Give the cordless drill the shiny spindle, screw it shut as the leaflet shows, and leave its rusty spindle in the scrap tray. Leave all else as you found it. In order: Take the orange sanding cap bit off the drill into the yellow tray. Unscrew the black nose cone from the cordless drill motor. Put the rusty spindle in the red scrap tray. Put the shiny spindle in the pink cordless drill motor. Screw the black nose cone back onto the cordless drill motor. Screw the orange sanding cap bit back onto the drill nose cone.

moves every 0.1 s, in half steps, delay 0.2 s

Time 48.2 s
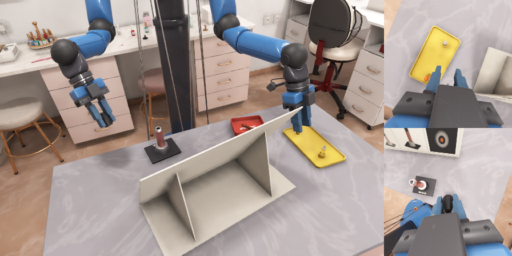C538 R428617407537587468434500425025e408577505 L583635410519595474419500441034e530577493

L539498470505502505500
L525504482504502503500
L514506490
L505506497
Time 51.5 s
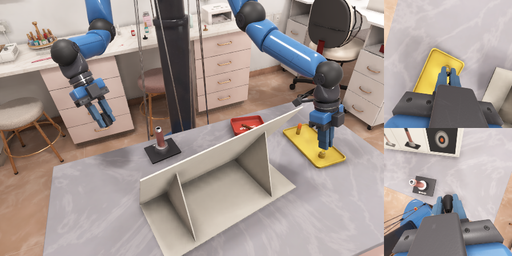C538 R428617407537587468434500425025e408577505 L596644399514597480417500444010e545564474

hold
hold
hold
hold
hold
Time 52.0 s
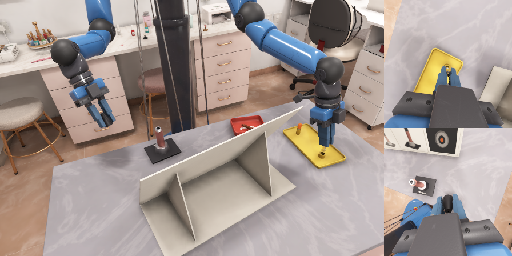C538 R428617407537587468434500425025e408577505 L596642399514597480417500444010e544565475

hold
L498498500
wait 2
L500498500
hold
L498498500
L489490504500506500500
L476480509498512498500
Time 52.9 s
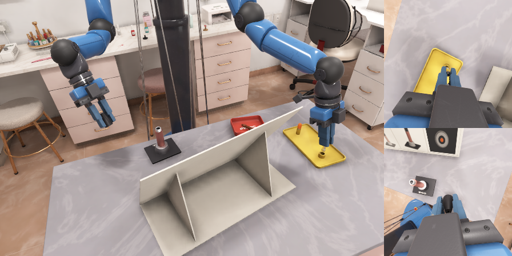C538 R428617407537587468434500425025e408577505 L596642398514597480417500444010e544565475

L455476517498518498500
L433472526498522500500
L414472533496528499500
L400472535496530497500
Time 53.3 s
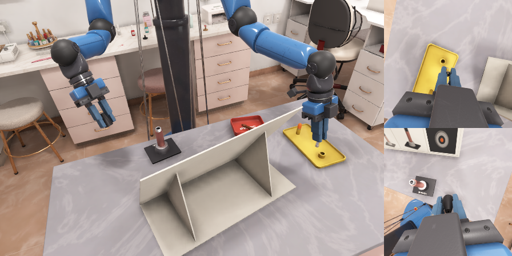C538 R428617407537587468434500425025e408577505 L589637401512597477412500453010e540570480

L394474532498530500500
L390474530498530500500
L389478528498528500500
L387480525498526502500
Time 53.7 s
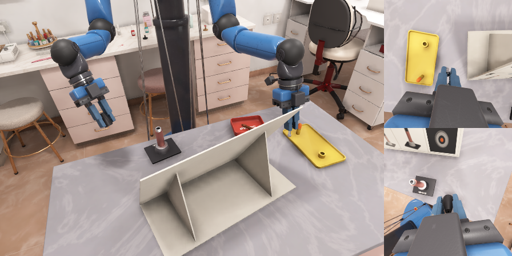C538 R428617407537587468434500425025e408577505 L570632407509596473404500470010e527578494

L388480521500526502500
L386478519500526502500
L386480517500524500500
L385482513502524500500
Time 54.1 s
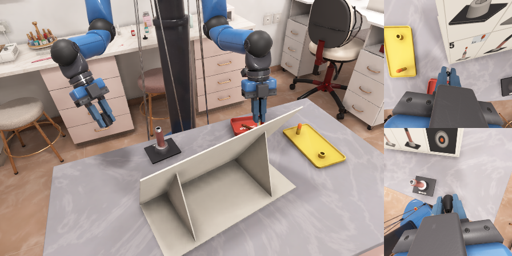C538 R428617407537587468434500425025e408577505 L545627413503595470400501490010e519581506

L383482511502524502500
L383482509502522502500
L384484507502522500500
L382486504502522500500
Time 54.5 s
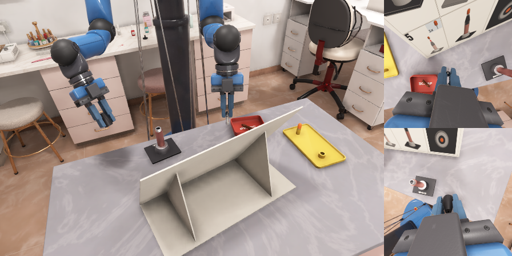C538 R428617407537587468434500425025e408577505 L517622416498596471401501510010e515582512

L382486502504522503500
L385486501504522503500
L387488497504522501500
L391492498504520499500
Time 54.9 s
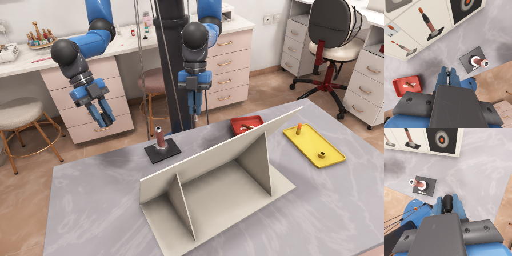C538 R428617407537587468434500425025e408577505 L495619417494596473403501524010e513582510

L403494497504518501500
L419498498502518500500
L442508497502514500500
L464518499502508500500
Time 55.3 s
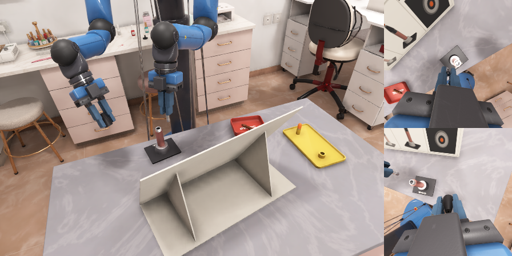C538 R428617407537587468434500425025e408577505 L470617417490597477408500540010e508581502

L482520499500504500500
L494518501
L500510502
hold
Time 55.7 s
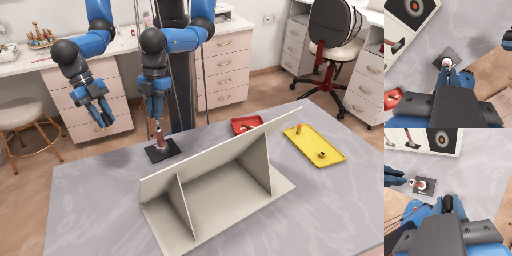C538 R428617407537587468434500425025e408577505 L463620417489597478411500545010e505580499

hold
L500500500
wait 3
L500502500500500502500
L500506498
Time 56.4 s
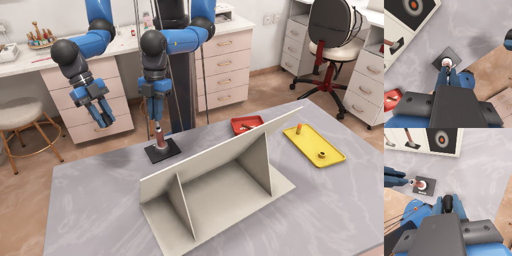C538 R428617407537587468434500425025e408577505 L463622417489597478411501545010e505580500

L500510500
L498510500
L500508500
L500506500
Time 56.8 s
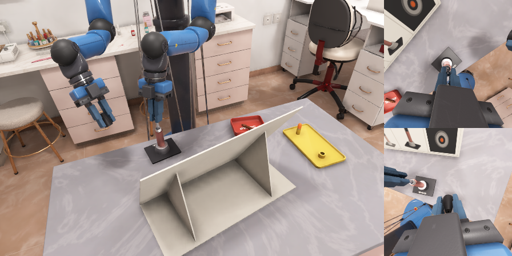C538 R428617407537587468434500425025e408577505 L463623417489597478411500545010e505580500

L500504500
L500502500
hold
hold
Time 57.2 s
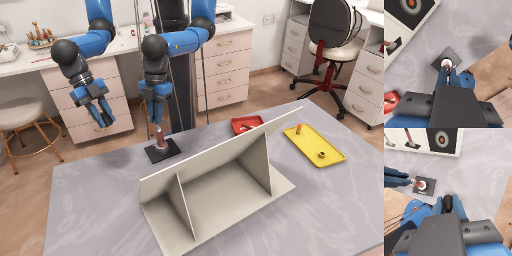C538 R428617407537587468434500425025e408577505 L463625417489597478411500545010e505580500

L500508500
L500518500
L500520500
L500518500500500500524
hold
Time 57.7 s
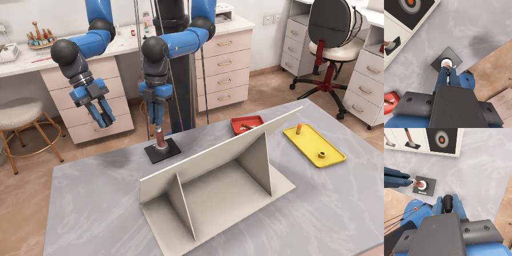C538 R428617407537587468434500425025e408577505 L463627417489597478411500545010e505580500

L500502500
hold
hold
hold
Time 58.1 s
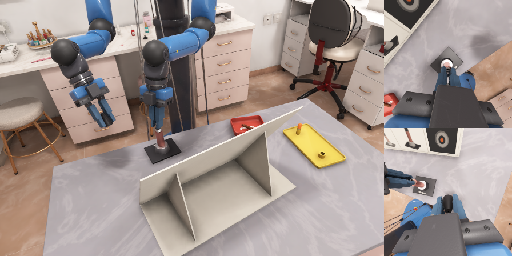C538 R428617407537587468434500425025e408577505 L463629416489597478411500545010e505580500

hold
hold
L500484502
R502498500 L504470501
R516498504501492504500 L522464501498492500500
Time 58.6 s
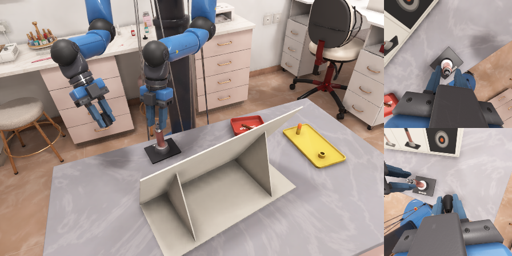C538 R428617407537587468434500425025e408577505 L463629416489597478411500545034e505580500

R531498509507478509500 L546466505498482502500
R554498516513454520500 L578474508495474503500
R575498524516432531500 L602486507494470501500
R591500528515420537500 L614496509494468501500
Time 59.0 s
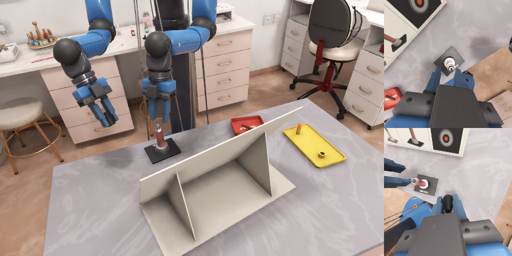C538 R431617408536589472440500420025e409576503 L468622417490597476408500539034e507580502

R597500529508418538500 L618500510494468501500
R589500528503424535500 L618504510496470499500
R575502524497432530500 L618506512496470499500
R554512516497444522500 L618508512496470499500
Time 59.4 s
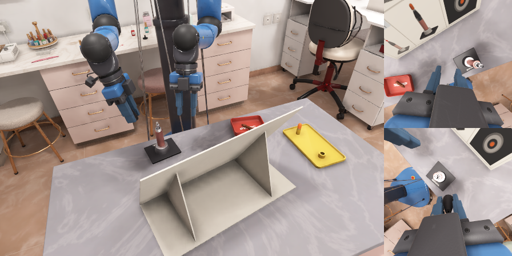C538 R450617413519598498493499400025e419570491 L491621419494595470401499517034e513582512

R535522509496458516500 L618510512496472497500
R518524503497476508500 L618512512498472498500
R504520501 L618514512498472498500
R500512500 L618516510500472498500
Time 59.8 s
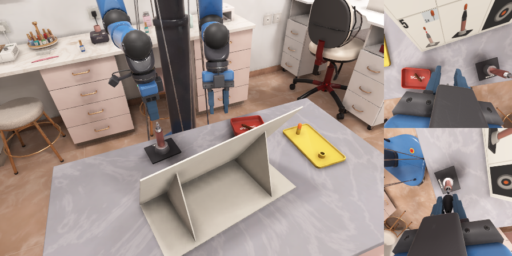C538 R462619417502600501533500405025e429566489 L514622421500595467400499498034e515582519

L618516512500472498500
L618516512500470498500
L618518512502470500500
L616520511502472500500
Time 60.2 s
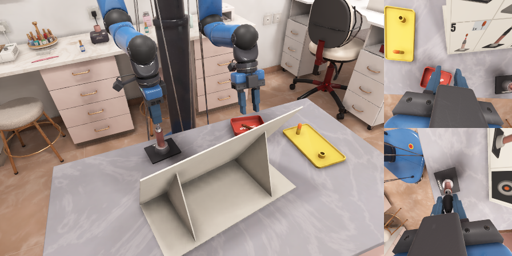C538 R463623417500600500539500408025e430566489 L543625424508594468403499474034e515582518

L614520511502472498500
L602520509504474499500
L588520507504476501500
L570520507502478500500
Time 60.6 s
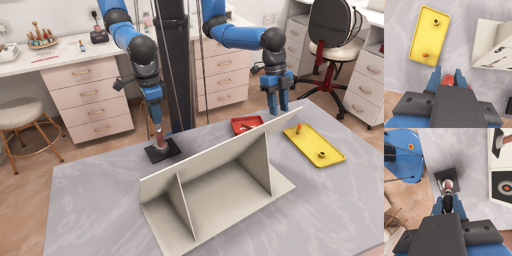C538 R463623417500600500539500408025e430566489 L565629426513595471410499456034e519582511

L554518506502482498500
L536514505500488498500
L520512501500494500500
L508508501
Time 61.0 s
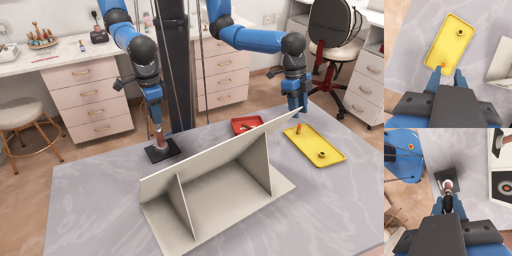C538 R463623417500600500539500408025e430566489 L584634428518595476420500440034e525581505

L502502500500498500500
hold
hold
hold
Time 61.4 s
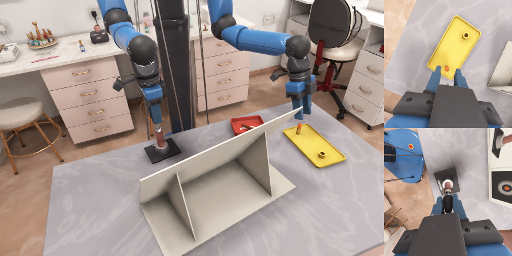C538 R463623417500600500539500408025e430566489 L587636428518596477422500438034e526580504

R500510502 L500510502
R500520502 L500522502
R500526500 L500532502
R500526498 L500536502
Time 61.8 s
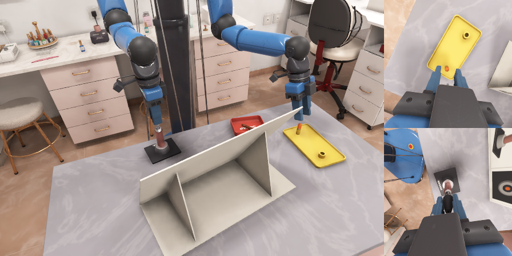C538 R463623417500600500539500408025e430566489 L587637428518595477422500437034e526580504

R500522500 L500534500
R500516502498492502500 L500528500
R500510502498450502500 L498522500
R500506502500408500500 L498516502500500498466
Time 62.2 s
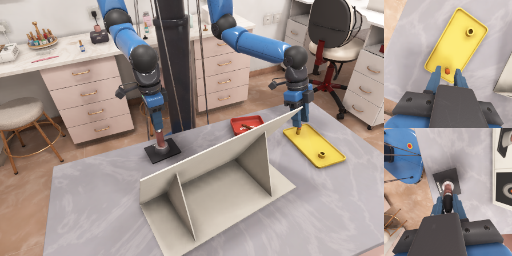C538 R463629417500600500540500408025e430566489 L587645428518596477422500437034e526580504

R500502500500390500500
R498504500500386500500
R500504500500384500500 L500500500
R500504500500400500500
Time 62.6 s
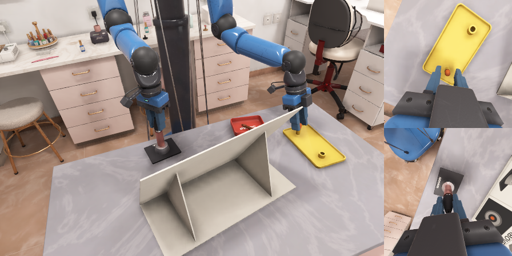C538 R463631417500600499588500453025e430566490 L587648428519595477422500437027e526580504

R500504500500482500500
R500504500500570500500
R500504500500610500500
R500504500500616500500
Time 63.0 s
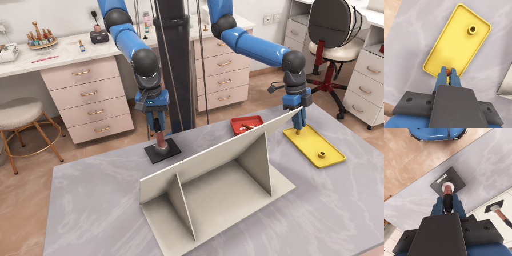C538 R463632417500600500599500489025e430566489 L587648428519595477422500437011e526580504

R500504500500616500500
R498504500500618500500 L500498500
R498504500500618500500 L500490500
R498504500500616500500 L500482500
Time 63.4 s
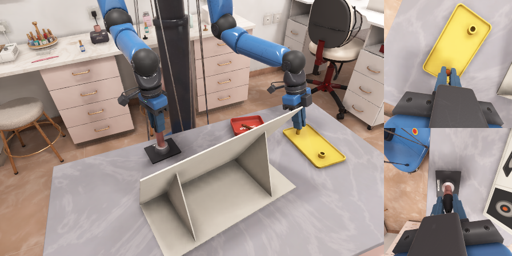C538 R463632417500600500556500417025e430566489 L586648429519595477422500437011e526580504

R498504500498616500500 L500476500
R500504500498618500500 L500474498
R500504500500618500500 L500478498
R498504500498616500500 L500484500
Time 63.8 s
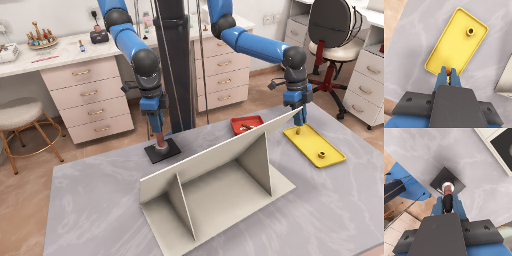C538 R463632417500600500472500404025e430566489 L587644429519595477422500437011e526580504

R498504502498616500500 L500492500
R498504502500618500500
R500504502500618500500
R500504502500618500500
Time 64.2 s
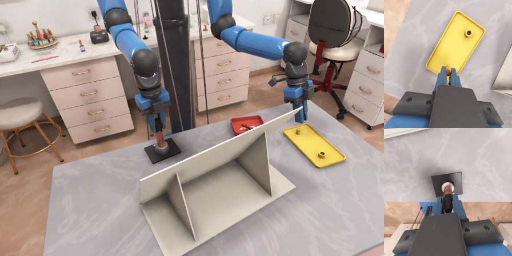C538 R463632417500600500413500450025e430566489 L587641429519595477422500437011e526580505

R500504502500616500500
R500504502500618500500
R500504502500618500500
R500504502500616500500
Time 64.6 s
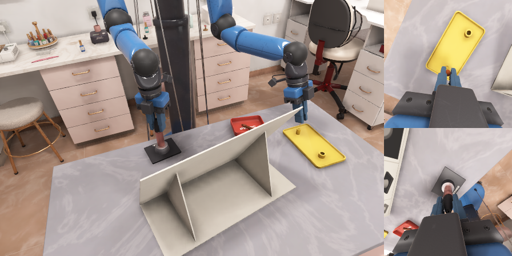C538 R463632417500600500411500545025e430566489 L587641428519595477422500437011e526580505

R500504502500616500500
R500504500500618500500
R500504500500618500500
R500504502500616500500
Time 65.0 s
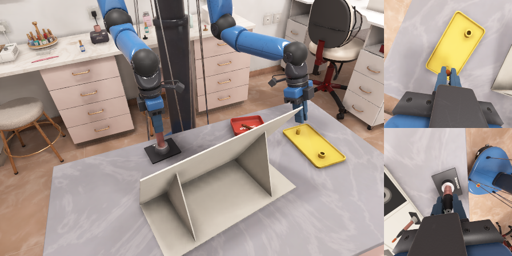C538 R463632417500600500478500597025e430566489 L587641428519595477422500437011e526580505

R500504500500616500500
R500504500500610500500
R500504500498570500500
hold
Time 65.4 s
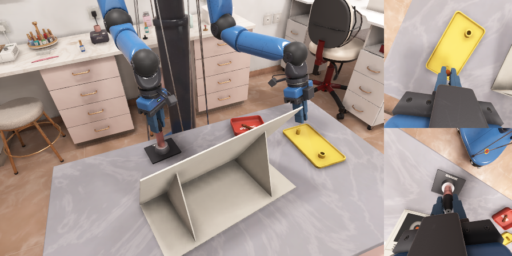C538 R463632417500600500560500580025e430566489 L587641429519595477422500437011e526580505

R500504500500504500500
hold
R500504500500500500514
R500504500500500500509
hold
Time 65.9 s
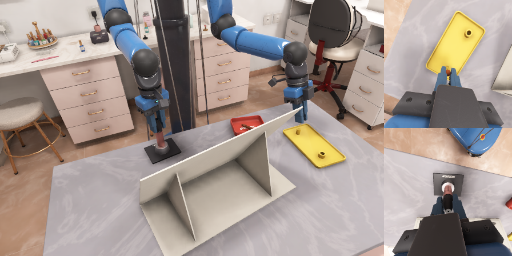C538 R463632417500600500575500566025e430566489 L587641429519595477422500437011e526580505

hold
L500498500
hold
R500498502500492500500 L498498502500502500500
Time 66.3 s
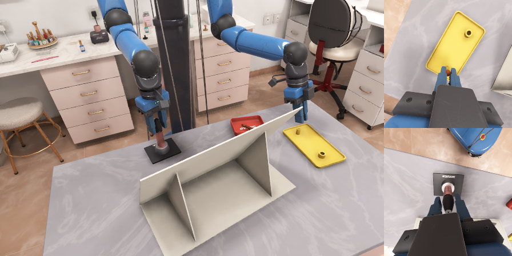C538 R463633417500600500575500566034e430566489 L587641428519595477422500437011e526580505

R500500502500452500500 L490490499498508500500
R500500500500408500500 L478480497496516499500
R500500500500388500500 L456472495496528497500
R498498500500384500500 L434468494494538497500
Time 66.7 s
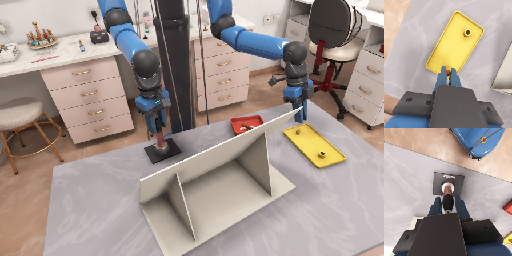C538 R463632417500600500570500572034e430566489 L586641428519595476421500438011e525581505

R498498502500384500500 L414464491492546497500
R498498502500384500500 L401462489492550497500
R500498500500384500500 L392462490492552499500
R500500500500384500500 L390464489492552501500
